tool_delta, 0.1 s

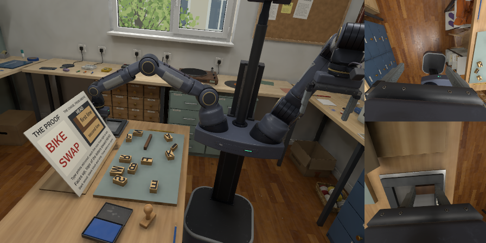R -414 633 1104, 1 100 0, -100 1 5, 49. L 464 252 628, 0 100 0, -96 0 28, 110. Base. Camera 667, 4 45 89, 100 -8 0

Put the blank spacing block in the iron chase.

R500500500500500500515 L500500500500500500500 B500500500
